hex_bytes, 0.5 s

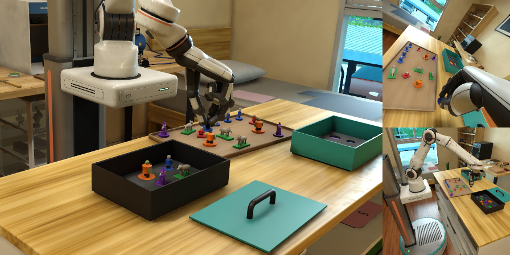R 60 343 1157, 5 100 2, 94 -5 34, 0, tips 21 56 177, 34 80 178, 8 76 177, -15 61 80, -31 59 73. Base. Camera 1314, 2 31 95, 100 -6 0

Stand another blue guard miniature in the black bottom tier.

52D2BB78E800800800FFB8008008007FC7F17F4800800800800800800800800800800800800
